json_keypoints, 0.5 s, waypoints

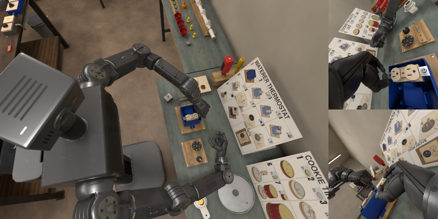R 530 -8 110, -47 88 10, 88 46 8, 13, tips 14 22 90, 14 58 92, 6 37 62, -8 34 56, -18 33 50. L 501 118 104, 10 6 -99, -50 87 0, 0, tips 15 -27 90, 16 -45 92, 5 -36 57, -8 -34 51, -17 -33 47. Base. Camera 289 -184 953, 3 40 -92, 98 -20 -6
{"right": {"points": [585.8, -113.4, 97.7, 515.4, -15.4, 108.6, 544.3, -0.4, 111.2], "thumb": [14.3, 21.9, 90.4], "index": [14.1, 57.6, 91.8], "middle": [5.7, 36.9, 61.9], "ring": [-7.9, 34.1, 55.5], "little": [-18.1, 32.6, 50.5]}, "left": {"points": [488.7, 110.4, 223.4, 495.9, 126.3, 104.3, 506.1, 108.7, 104.3], "thumb": [14.8, -27.5, 90.3], "index": [15.8, -44.6, 91.5], "middle": [5.3, -36.3, 56.9], "ring": [-7.9, -34.4, 50.6], "little": [-17.2, -32.9, 47.2]}, "base": [0.0, 0.0, 0.000]}

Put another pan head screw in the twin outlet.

{"right": {"points": [584.4, -113.2, 98.5, 513.9, -15.3, 109.4, 543.0, -0.2, 112.0], "middle": [5.7, 37.3, 61.2], "ring": [-8.0, 33.6, 54.7], "little": [-17.9, 33.5, 49.7]}, "left": {"points": [488.5, 110.4, 221.2, 496.4, 125.9, 102.1, 506.3, 108.6, 102.2], "thumb": [14.9, -29.8, 89.2], "index": [15.8, -42.6, 89.5], "middle": [5.2, -36.4, 56.3], "ring": [-8.1, -33.5, 50.6], "little": [-16.8, -32.9, 47.5]}, "base": [0.6, -0.4, 0.000]}
